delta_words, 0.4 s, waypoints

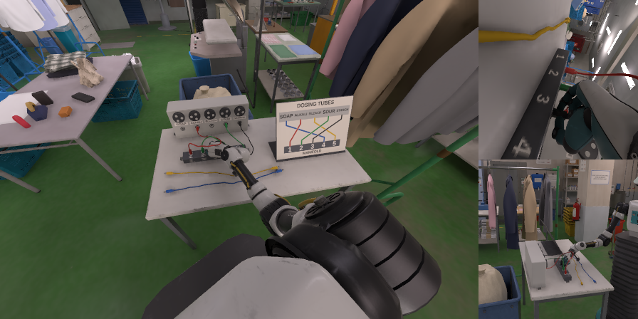R -134 640 612, -19 47 86, -98 -7 -18, 1, tips 14 36 106, 18 59 109, 6 45 63, -10 43 56, -22 42 51. Base. Head -35 50. Camera 1506, 0 77 64, 100 0 0

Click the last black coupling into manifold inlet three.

R right 10 down 14 tipnear 1 tipright 1 close 1t506522485i505476483m500500500r500499500l501500500 B500500500
